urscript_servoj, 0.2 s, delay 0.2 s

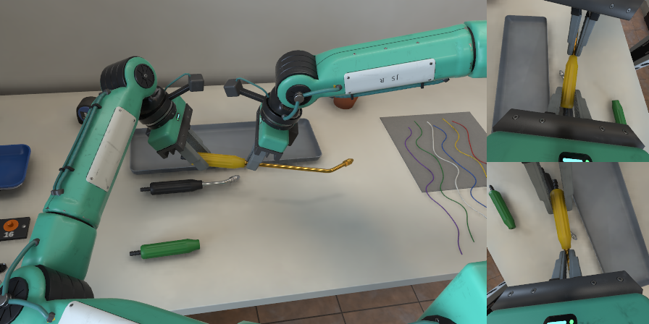R joints 102 -8 -111 75 -73 57 1, 567 218 92, 6 25 -97, 97 -23 1, 7. L joints 48 50 -35 89 99 -99 -73, 590 315 87, -15 -57 -81, -97 23 1, 24. Torso joints 617. Camera 17 376 704, 66 -17 -73, -17 -98 7
servoj([1.7860, -0.1342, -1.9333, 1.3145, -1.2660, 0.9979, 0.0217]) # right
rq_move(240) # right
servoj([0.8313, 0.8680, -0.6182, 1.5459, 1.7208, -1.7314, -1.2756]) # left
rq_move(200) # left
set_torso([0.617])

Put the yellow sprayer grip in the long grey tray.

servoj([1.7853, -0.1375, -1.9319, 1.3108, -1.2652, 1.0004, 0.0221]) # right
rq_move(254) # right
servoj([0.8339, 0.8721, -0.6173, 1.5410, 1.7184, -1.7340, -1.2787]) # left
rq_move(255) # left
